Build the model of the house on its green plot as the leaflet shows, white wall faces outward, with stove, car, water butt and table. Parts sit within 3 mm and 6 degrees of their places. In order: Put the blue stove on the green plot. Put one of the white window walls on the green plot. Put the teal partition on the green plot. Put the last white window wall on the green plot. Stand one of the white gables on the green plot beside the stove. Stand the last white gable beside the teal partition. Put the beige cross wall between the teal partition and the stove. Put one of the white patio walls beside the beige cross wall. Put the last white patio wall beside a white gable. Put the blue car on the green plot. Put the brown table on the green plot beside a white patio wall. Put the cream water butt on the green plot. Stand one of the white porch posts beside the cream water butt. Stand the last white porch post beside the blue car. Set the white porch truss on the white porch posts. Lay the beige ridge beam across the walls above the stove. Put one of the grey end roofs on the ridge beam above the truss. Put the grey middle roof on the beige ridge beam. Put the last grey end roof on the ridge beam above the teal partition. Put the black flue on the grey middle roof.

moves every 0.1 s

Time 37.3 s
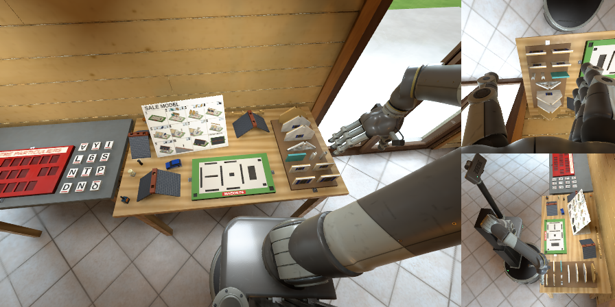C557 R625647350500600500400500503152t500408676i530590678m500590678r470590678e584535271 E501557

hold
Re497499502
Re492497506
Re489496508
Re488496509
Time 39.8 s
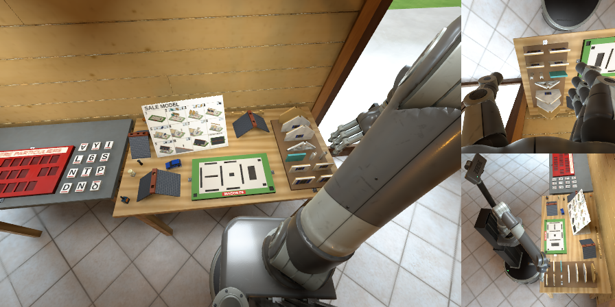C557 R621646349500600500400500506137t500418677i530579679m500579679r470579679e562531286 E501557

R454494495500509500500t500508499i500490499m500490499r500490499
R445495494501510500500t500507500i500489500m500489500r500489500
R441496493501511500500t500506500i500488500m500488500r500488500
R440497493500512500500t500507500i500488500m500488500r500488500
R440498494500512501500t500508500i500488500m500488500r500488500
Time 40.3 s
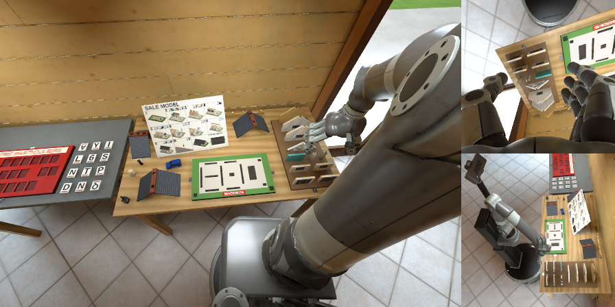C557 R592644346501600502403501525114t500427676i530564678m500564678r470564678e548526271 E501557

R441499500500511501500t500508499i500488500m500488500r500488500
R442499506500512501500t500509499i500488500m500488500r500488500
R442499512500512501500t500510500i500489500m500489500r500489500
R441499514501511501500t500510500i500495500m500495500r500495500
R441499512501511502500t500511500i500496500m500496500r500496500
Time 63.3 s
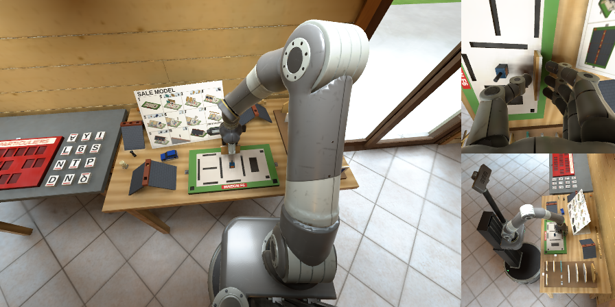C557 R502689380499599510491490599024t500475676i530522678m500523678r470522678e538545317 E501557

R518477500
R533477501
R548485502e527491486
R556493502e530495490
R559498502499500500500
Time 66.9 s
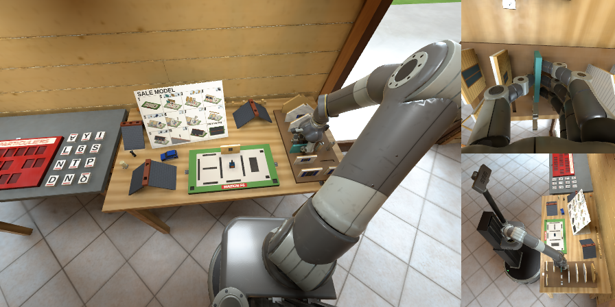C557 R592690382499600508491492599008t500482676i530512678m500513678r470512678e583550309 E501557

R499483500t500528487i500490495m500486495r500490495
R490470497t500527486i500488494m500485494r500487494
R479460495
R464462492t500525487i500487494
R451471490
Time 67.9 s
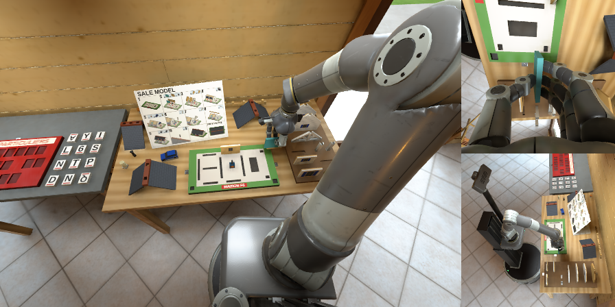C557 R551667373500600509491491599004t500486675i530513678m500513678r470513678e558533293 E501557

R442498487
R441499487
R440500487
R440500487
R441500487
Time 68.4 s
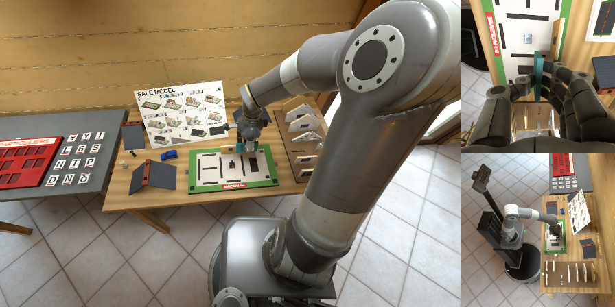C557 R517667366500600508491492599004t500486675i530513678m500513678r470513678e547531293 E501557

R441500487
R442501487
R442506488
R445513488
R457527490e482515526
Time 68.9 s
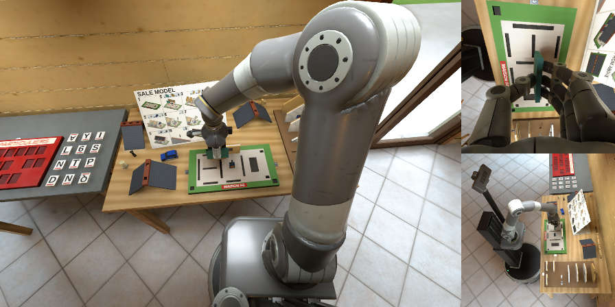C557 R487669360500600508491492599004t500486675i530513678m500513678r470513678e535534301 E501557

R471537494m500484493e483518530
R486534497
R495524499
R500513500
R502507501
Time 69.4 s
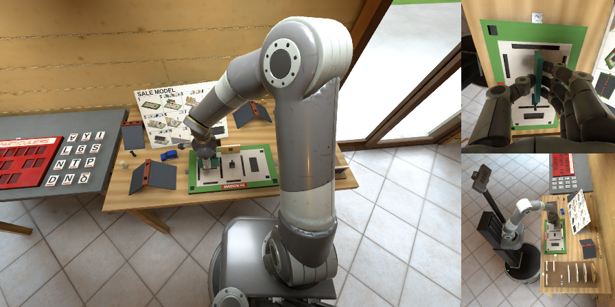C557 R476685358499600508491492599004t500486675i530513678m500513678r470513678e528542312 E501557

hold
hold
hold
hold
R500502499502500501500
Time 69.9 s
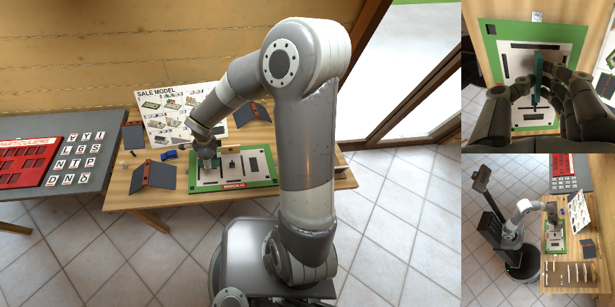C557 R476686358499600508491492599004t500486675i530513678m500513678r470513678e528542312 E501557

R499505498503499501500
R500506498
R501507500501500500500
R500507500
R499506499
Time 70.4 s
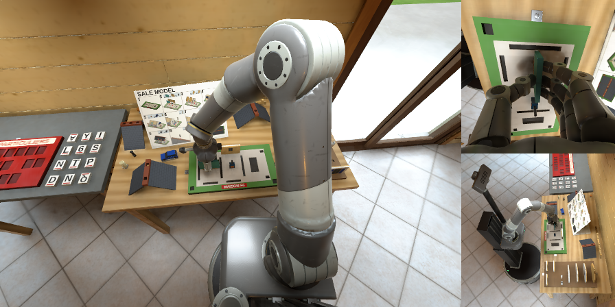C557 R476689357498599511490489599004t500486675i530513678m500513678r470513678e526543312 E501557

R500503500
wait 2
Rt500519492i500490496m500487495r500490496
Rt500506498i500497499m500496499r500497499
Rt500499500i500501500m500501500r500501500
Rt500498500i500502500m500502500r500502500
R500500500t500497500i500503500m500503500r500503500
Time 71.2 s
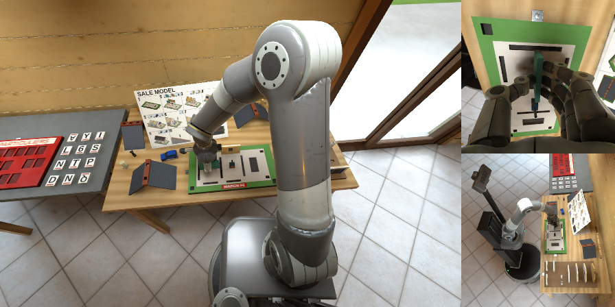C557 R476690357498599511490488599008t500483676i530515678m500515678r470515678e525543313 E501557

Rt500496500i500504500m500504500r500504500
Rt500492500i500507500m500507500r500507500
R500496500m500507500r500507500
R500489500t500492500i500508500m500508500r500508500
R507482500
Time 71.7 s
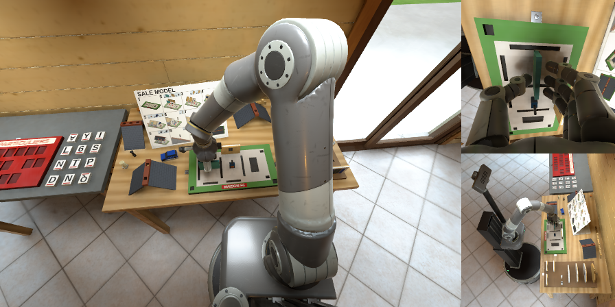C557 R477686357498599512490488599026t500474676i530523678m500524678r470524678e527542311 E501557

R520477501
R534478503
R548487504499500500500
R558494504
R560497504
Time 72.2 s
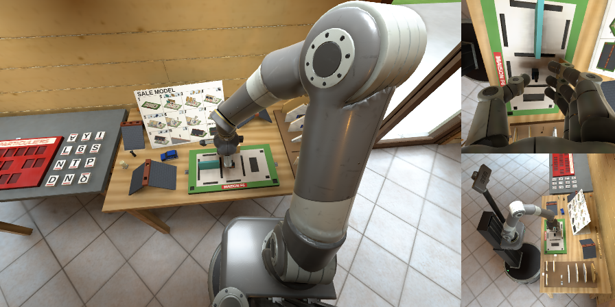C557 R501678359498599511490489599030t500472676i530526678m500526678r470526678e539535301 E501557

R559498504
R559499504
R560500505499501499500e525498491
R560500504e525499493
R559500504e523500493
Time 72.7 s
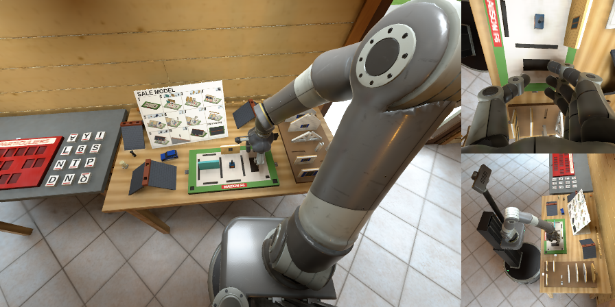C557 R534678361498599510491490599030t500472676i530526678m500526678r470526678e553533295 E501557

R559500504
R559500504
R560500504
R560501504
R560501505
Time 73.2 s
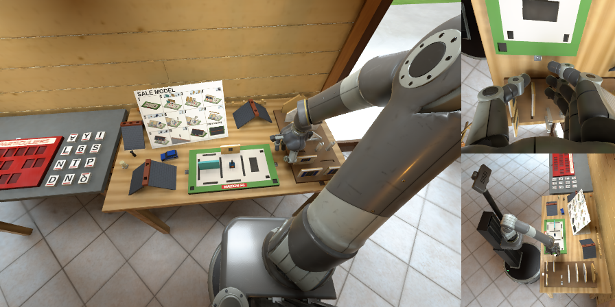C557 R568678363498599510491490599030t500472676i530526678m500526678r470526678e567534292 E501557

R558502504499500499500
R555503504
R546505503e523510501
R532505502e518508501
R518505501e510505502
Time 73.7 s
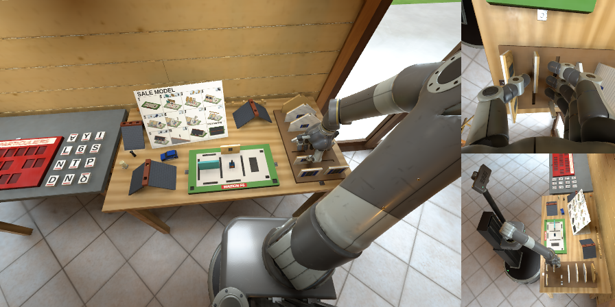C557 R592681365498600509491491599030t500472676i530526678m500526678r470526678e580539292 E501557

R508505501e504503503
Re501501502
R500501500
hold
hold
hold
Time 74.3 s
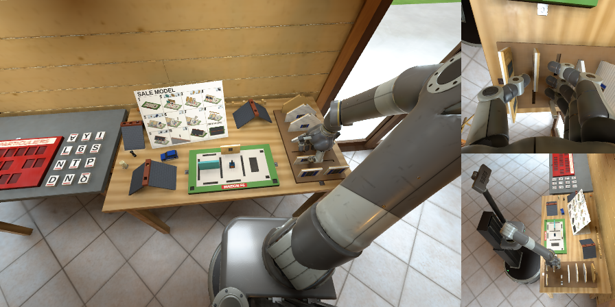C557 R594682365499600509491491599030t500472676i530526678m500526678r470526678e581540293 E501557

R500508500t500505500i500495500m500495500r500495500
R500515500
R500517500t500505500i500495500m500495500
R500516500t500505500i500495500m500495500r500495500
R500511500t500505500i500495500m500495500r500495500
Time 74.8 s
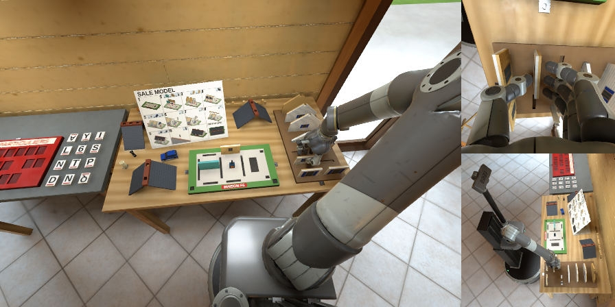C557 R594688365499600509491491599021t500477676i530521678m500521678r470521678e584544297 E501557

R500505500t500505500i500495500m500495500
R500502499t500505500i500495500m500495500r500495500
Rt500505500i500495500m500495500r500495500
R500500500t500505500i500495500m500495500r500495500
Rt500501500i500495500m500495500r500495500
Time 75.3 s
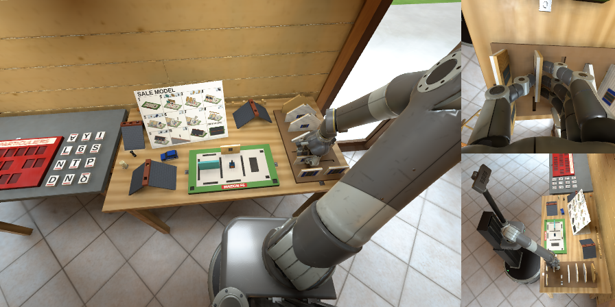C557 R594691365499600509491491599007t500483676i530514678m500514678r470514678e584544298 E501557

Rt500505498i500498499m500497499r500498499
Rt500515493i500493497m500493497r500493497
R500499500t500525487i500489494m500489494r500489494
R500492500t500527486i500487494m500487494r500487494
R499482500i500487494m500486494
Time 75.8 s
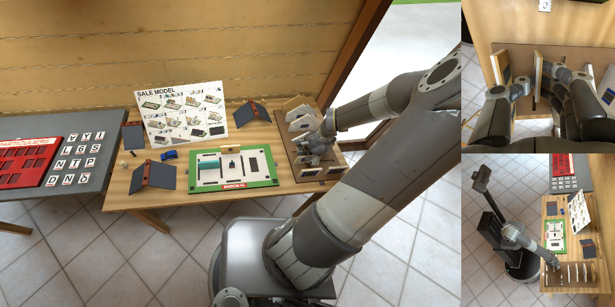C557 R594689365499600509491491599004t500485675i530512677m500512678r470512677e584543297 E501557

R495467500500497499500
R489456501499492499500
R474456503498481499500
R460463505498469498500
R449478506498462497500
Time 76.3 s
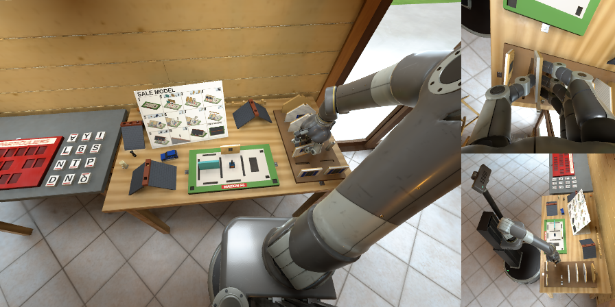C557 R583668366500600508463493592004t500485675i530512677m500512678r470512677e573534287 E501557

R443492506497458497500e492499504
R442499506497456498500
R443500506497456499500
R442500506497456499500
R442500507497457499500
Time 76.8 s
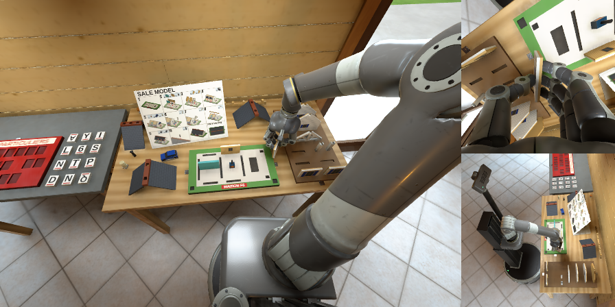C557 R551666369500600502406499533004t500485675i530512677m500512678r470512677e569535293 E501557

R442500506498457500500
R442500506498457501500
R442500506497457501500
R443500506497457501500e497518533
R443500506498457501500e494520534
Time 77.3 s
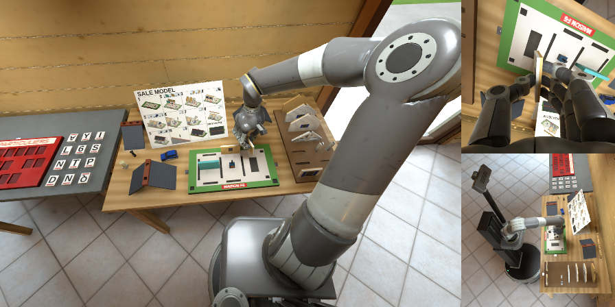C557 R519666373500600497413499451004t500485675i530512677m500512678r470512677e568543309 E501557

R442500505498456502500
R442500506498456503500
R443500506498457503500
R443502505497457503500
R446508505497460503500
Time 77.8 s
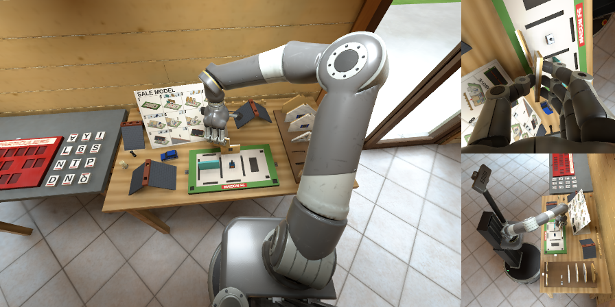C557 R486667376501600492480492402004t500485675i530512677m500512678r470512677e557556328 E501557

R463526504499472503500
R481541502500485502500
R493537501500494501500e495524517
R498526500501498501500
R501515500501500501500
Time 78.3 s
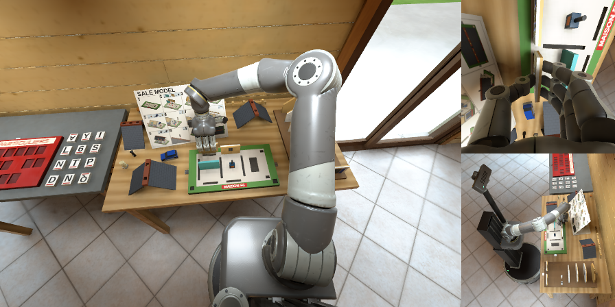C557 R475683377501599490510490401004t500485675i530512677m500512678r470512677e550569339 E501557

R501507500
R501503500
hold
hold
hold
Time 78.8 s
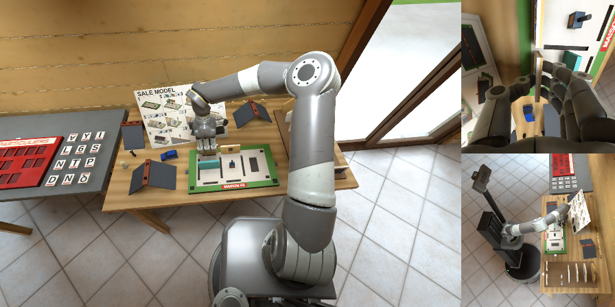C557 R475685377501600490509490401004t500485675i530512677m500512678r470512677e550570340 E501557

R499503501499500500500
R499506501
R499508500499500499500
R499507500
R499506500
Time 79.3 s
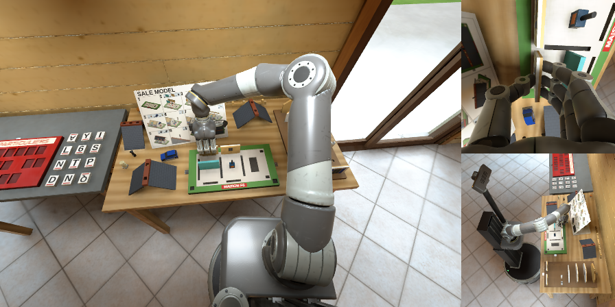C557 R474688378502599489509489401004t500485675i530512677m500512678r470512677e548573341 E501557

R500506500
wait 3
Rt500520491i500490496m500489496r500490496
Rt500507498i500497499m500496499r500497499
Rt500499500i500501500m500501500r500501500
R500500500t500498500i500502500m500502500r500502500
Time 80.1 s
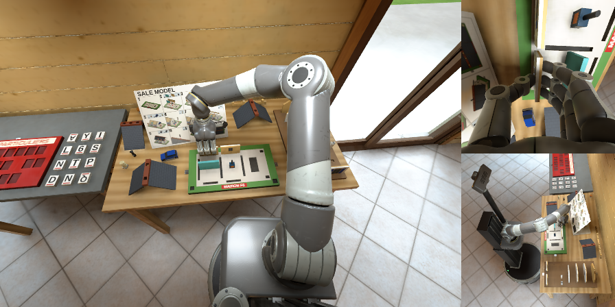C557 R474690378502599489509489401006t500484676i530513678m500513678r470513678e548573342 E501557

R500500500t500497500i500503500m500503500r500503500
Rt500496500i500504500m500504500r500504500
Rt500492500i500507500m500508500r500507500
R500497500
R500490500t500492500i500508500m500508500r500508500
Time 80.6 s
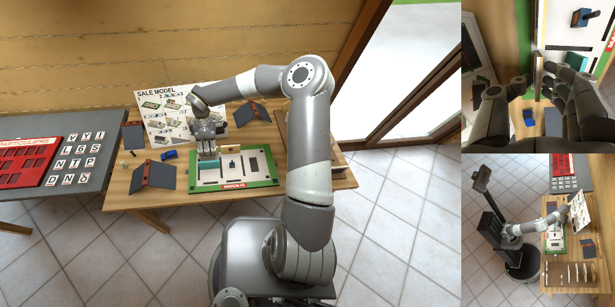C557 R474690378502599489509489401018t500478676i530519678m500519678r470519678e548573342 E501557

R502479500500501500500t500495500
R506465502500504500500
R515457505501510499500i500502500m500502500
R531460510502521498500e520474479
R544469514502530497500
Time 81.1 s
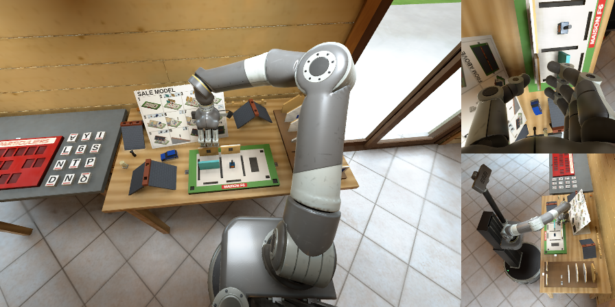C557 R482671380501600491491491401030t500472676i530526678m500526678r470526678e554562333 E501557

R553478517502535497500
R555485518502538497500
R555489518502539498500
R556493518503538498500
R557495518503538498500e517492485
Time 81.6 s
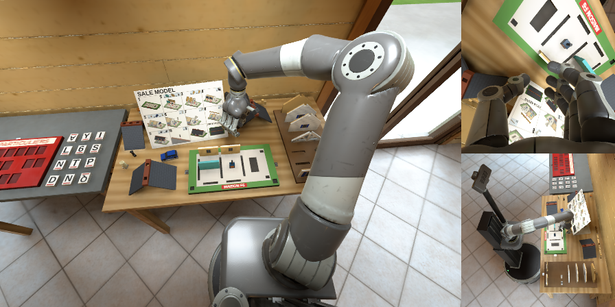C557 R512663390500600495427497432031t500472676i530526678m500526678r470526678e565552321 E501557

R557497518502539498500e516495488
R557499519502539499500e514497490
R556499519503539499500e513498491
R557499519503539499500
R557500519503539500500
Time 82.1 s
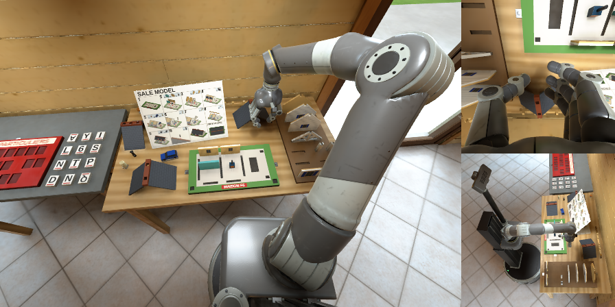C557 R541662399500600499400500495031t500472676i530526678m500526678r470526678e573550316 E501557

R557501519503539501500
R556501518503539501500
R557500518503539501500
R557500519503539502500
R556502519503538502500
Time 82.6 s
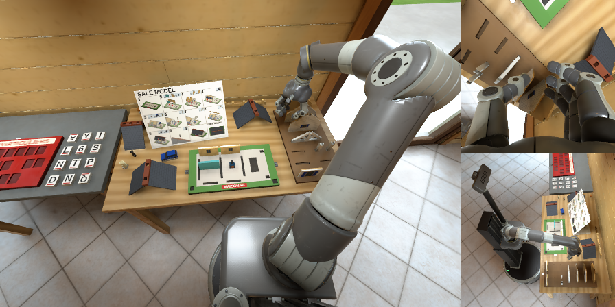C557 R573662410499600505425496566031t500472676i530526678m500526678r470526678e580554316 E501557

R555503518503538502500e515516507
R552503517503536503500
R546504514502531503500
R531505510501522502500
R518505507501513500500
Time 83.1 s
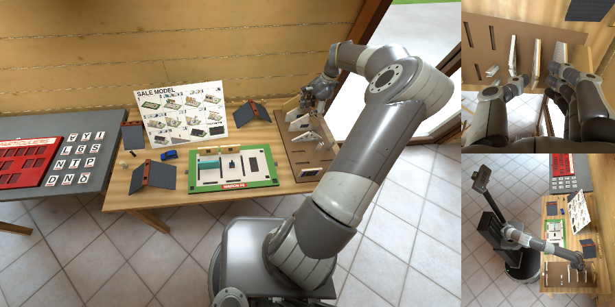C557 R602664419498600509486491599031t500472676i530526678m500526678r470526678e586563321 E501557

R508504503501505499500
R503503501501501500500
R501502500
hold
hold
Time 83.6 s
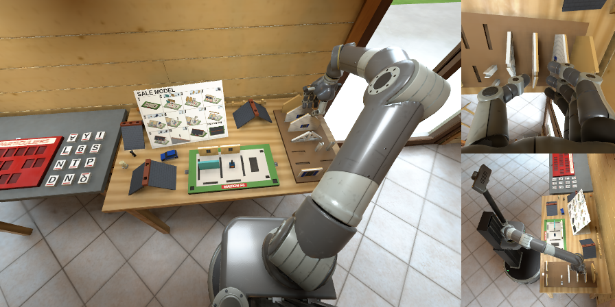C557 R605666420499599510491490599031t500472676i530526678m500526678r470526678e587564321 E501557

hold
hold
R500511500t500505500i500496500m500495500r500496500
R500522499
R500527499t500505500i500496500m500495500r500496500
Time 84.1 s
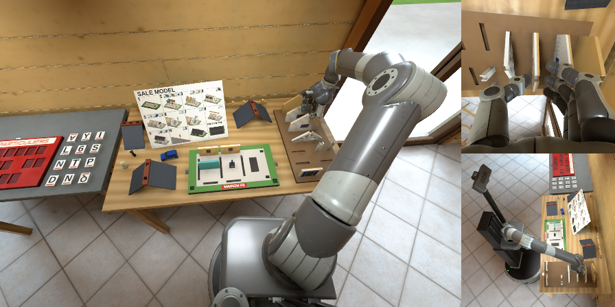C557 R605670420499599510491490599025t500475676i530523678m500523678r470523678e588566322 E501557

R500525500t500505500i500495500m500495500r500496500
R500517500t500505500m500495500r500496500
R500509500t500505500i500496500m500495500r500496500
R500503500t500505500i500495500m500495500r500496500
Rt500505500m500495500r500496500
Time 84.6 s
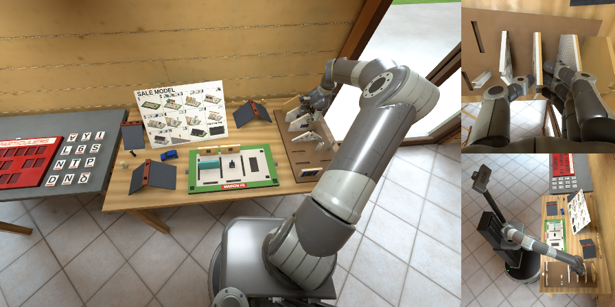C557 R605679420499599510490490599010t500482676i530517678m500516678r470517678e589569324 E501557

Rt500505500i500495500m500495500r500496500
Rt500505500i500495500m500494500r500496500
Rt500499500i500495500m500500499r500496500
Ri500501500m500500499r500495500
R500499500t500508497i500497499m500495498r500498499
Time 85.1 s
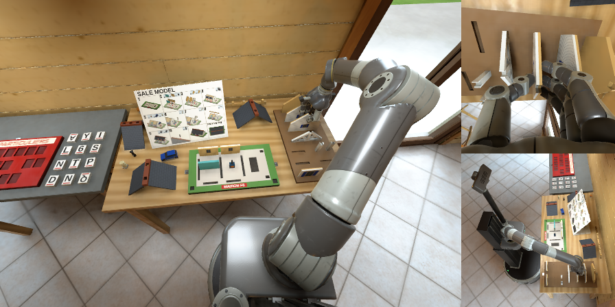C557 R605678420499599510490490599008t500482677i530513679m500514678r470513678e589569324 E501557

R500493499t500520491i500492496m500489496r500494497
R497486498500499500500t500528486i500486494m500484494r500490495
R484482489499492499500t500528485i500485493m500484493r500488494
R469484479499484499500t500527486i500486494r500487494
R458487472499479499500
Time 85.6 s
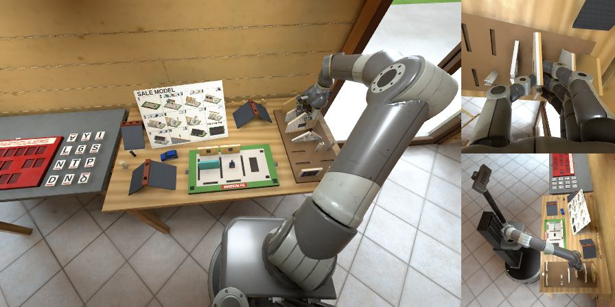C557 R595671413498600509474491596004t500485675i530513678m500512678r470513677e586561319 E501557

R454492468498476500500e493475479
R453496467498475500500e494479480
R452497467499475500500e492480482
R451498467499474500500
R451499467498474501500
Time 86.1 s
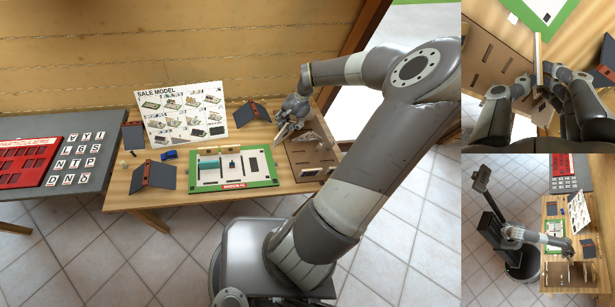C557 R568670395496600506431493572004t500485675i530513678m500512678r470513677e581549308 E501557

R453500468498475501500
R453500468499475501500
R451499467499475501500
R451500467499475501500
R452501467499475502500
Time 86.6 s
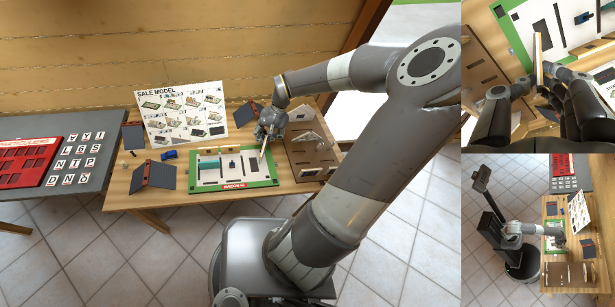C557 R541670377493600502405493531004t500485675i530513678m500512678r470513677e574541302 E501557

R453502468499475502500e495496495
R456503470500477502500e496498498
R460504473500479502500e496498501
R470505480500484502500
R482505488500491501500
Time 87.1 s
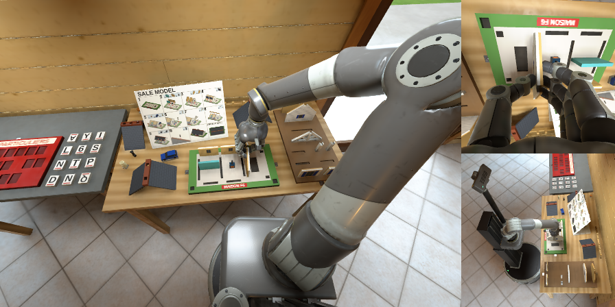C557 R520672362490600499401490493004t500486675i530513678m500512678r470513677e571540301 E501557

R492505494500496501500
R497504498499498501500
hold
hold
Rt500526487m500483493
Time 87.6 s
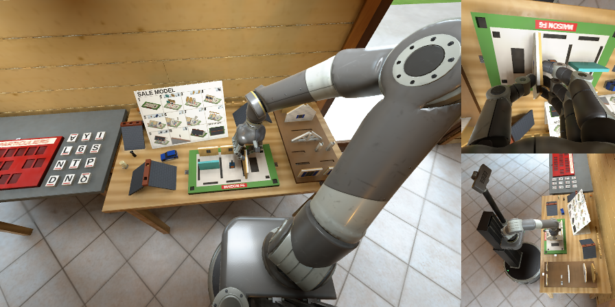C557 R519674361490599498401490490004t500485675i530513678m500512678r470513677e571541303 E501557

hold
R500500500
R499502500
R498503499501501501500
R498502499
R499501499
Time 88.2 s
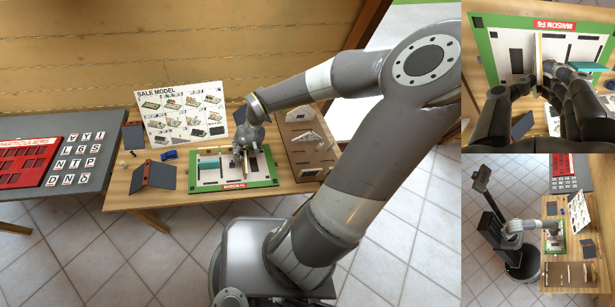C557 R518675361489599499401489491003t500485675i530513678m500512678r470513677e571541303 E501557

R500504500
R500507500
R500507500
R500506501
R500506501
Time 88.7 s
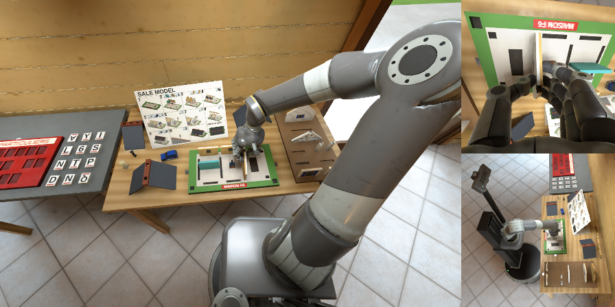C557 R518677361489599499401489491003t500485675i530513678m500512678r470513677e571542305 E501557

R500502500
hold
R500500500
Rt500520491i500490496m500487495r500491496
Rt500507498i500496499m500495499r500497499
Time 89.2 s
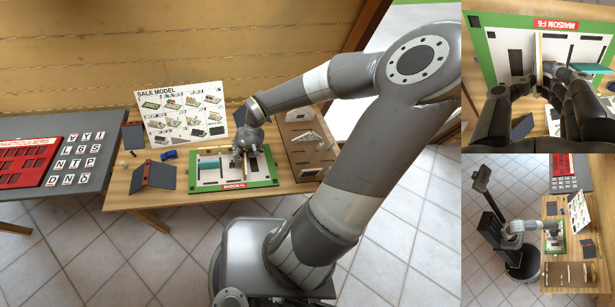C557 R518678361489599499401489491004t500485675i530513678m500512678r470513677e571542305 E501557

R500499500t500499500i500501500m500501500r500501500
Rt500498500i500502500m500502500r500502500
Rt500497500i500503500m500503500r500503500
Rt500496500i500504500m500504500r500504500
Rt500492499i500507500m500508499r500507500
